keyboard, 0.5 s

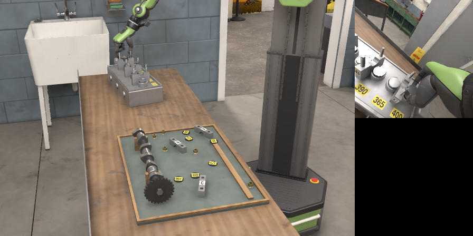R -258 581 1901, 1 100 1, -90 1 -44, 16, tips 16 26 124, 15 68 125, 7 45 63, -10 43 56. Base. Camera 1562, -1 43 90, 100 1 0

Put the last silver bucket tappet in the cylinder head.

> a1 f1 w1 e1 x15
